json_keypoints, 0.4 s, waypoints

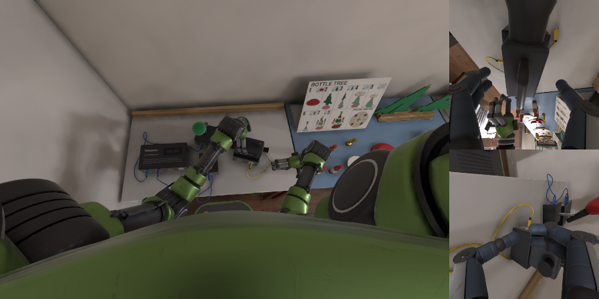R 315 -271 104, 0 78 -62, 1 62 78, 14, tips 0 -16 129, 12 15 131, -12 15 131. L 444 -143 178, -11 -28 -95, 94 -34 -1, 108, tips 0 63 146, 12 -62 147, -12 -62 146. Base. Camera 89 -6 984, 37 -3 -93, -9 -100 0
{"right": {"points": [315.1, -364.7, 178.6, 314.5, -281.4, 90.5, 314.9, -260.4, 116.8], "thumb": [0.0, -16.0, 129.3], "index": [11.5, 14.8, 130.6], "middle": [-11.5, 14.7, 130.9]}, "left": {"points": [456.9, -109.0, 292.0, 503.8, -164.4, 177.1, 383.8, -120.7, 177.9], "thumb": [0.0, 63.0, 145.9], "index": [11.5, -62.0, 146.6], "middle": [-11.5, -61.6, 146.4]}, "base": [0.0, 0.0, 0.000]}

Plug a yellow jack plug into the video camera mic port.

{"right": {"points": [315.1, -364.6, 178.6, 314.6, -281.3, 90.6, 314.9, -260.4, 116.7], "thumb": [0.0, -15.6, 129.6], "index": [11.5, 14.6, 130.8], "middle": [-11.5, 14.8, 130.9]}, "left": {"points": [452.4, -121.9, 247.3, 499.6, -177.4, 132.5, 379.6, -133.7, 133.1], "index": [11.5, -61.9, 146.4], "middle": [-11.5, -62.0, 146.4]}, "base": [-0.1, 0.0, 0.000]}
